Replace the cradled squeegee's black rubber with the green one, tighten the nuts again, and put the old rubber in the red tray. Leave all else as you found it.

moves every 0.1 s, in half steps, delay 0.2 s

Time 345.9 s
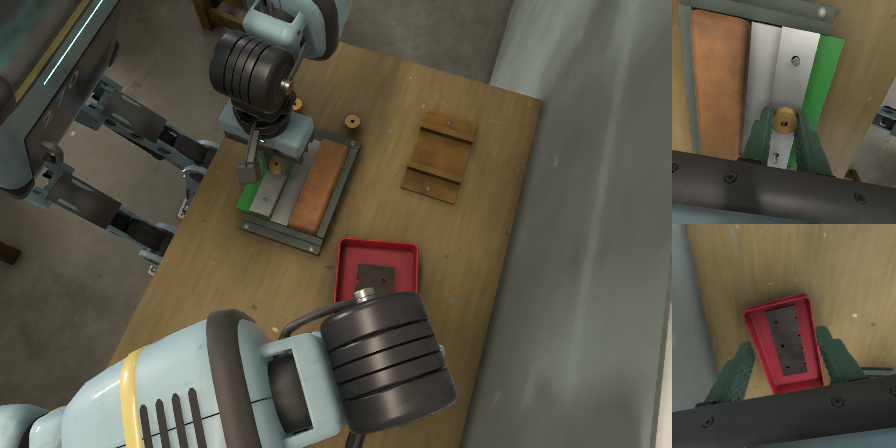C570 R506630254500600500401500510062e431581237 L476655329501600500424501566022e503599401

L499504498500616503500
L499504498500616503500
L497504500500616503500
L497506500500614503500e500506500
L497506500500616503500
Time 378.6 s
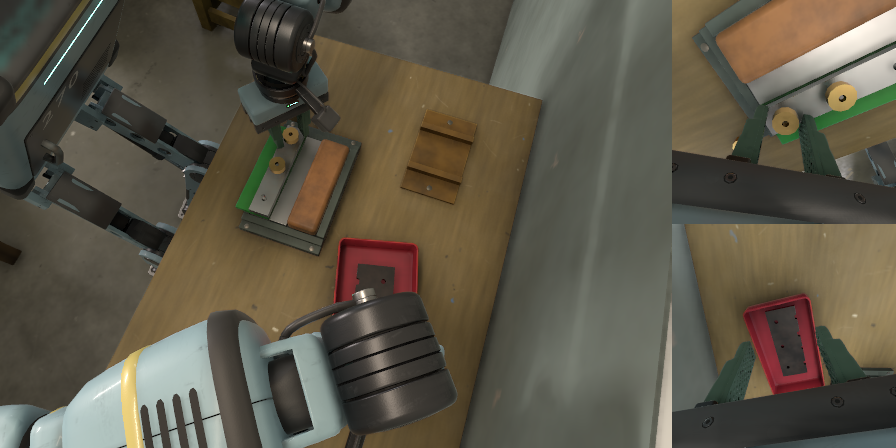C570 R506630254500600500401500510062e431581237 L481656342500600500425500434033e503588415

L499498498501388502500
L500500500501388502500e496486495
L502500499502388499500
L502500499502388499500
L500500500500408500500
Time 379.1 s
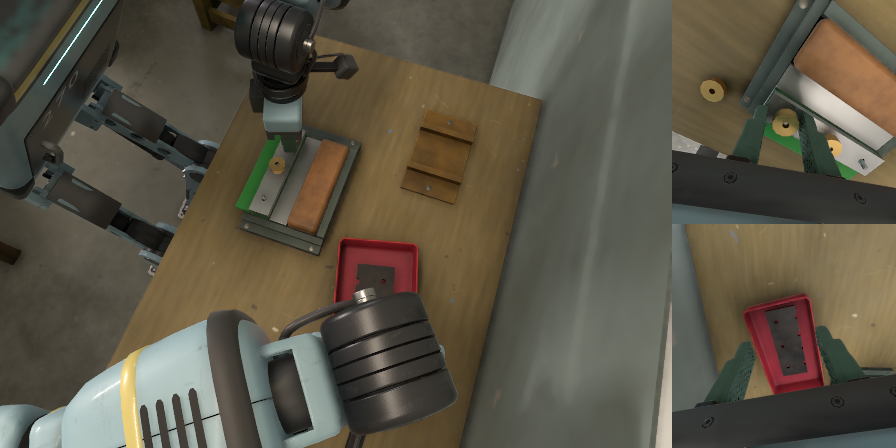C570 R506630254500600500401500510062e431581237 L481656342500600500520500402033e503584414

L500500500500452500500
hold
hold
L500500500500502500467
hold
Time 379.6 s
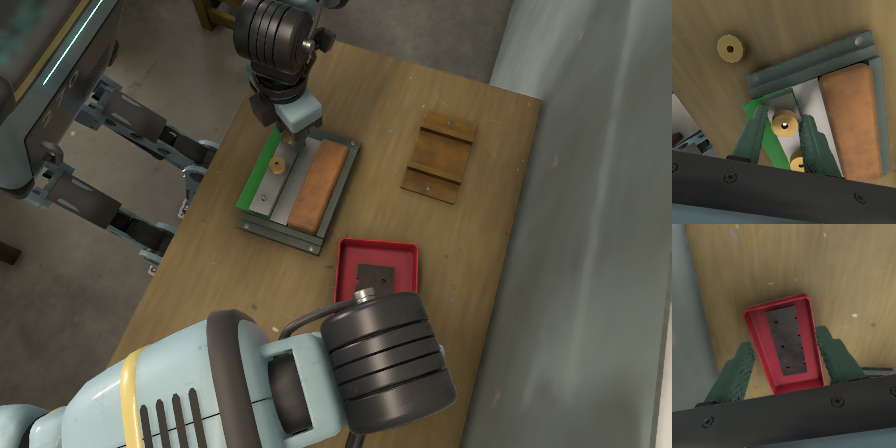C570 R506630254500600500401500510062e431581237 L481656342500600500559500419033e502584414

hold
hold
L500500500500504500500
L500500500500542500500e500500500
L500500500500586500500
